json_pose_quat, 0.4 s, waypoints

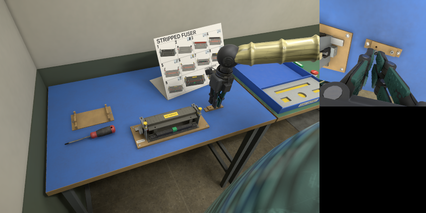R 524 -526 69, 0 0 -100, -30 -95 0, 8. Base. Camera 174 101 671, 55 -47 -69, -63 -78 3
{"arm": {"position": [0.524, -0.526, 0.069], "rotation": [0.002, -0.988, 0.153, -0.001], "gripper": 0.008}, "base": [0.000, 0.000, 0.000]}

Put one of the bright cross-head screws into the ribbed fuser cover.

{"arm": {"position": [0.517, -0.457, 0.136], "rotation": [0.001, -0.988, 0.153, 0.000], "gripper": 0.000}}
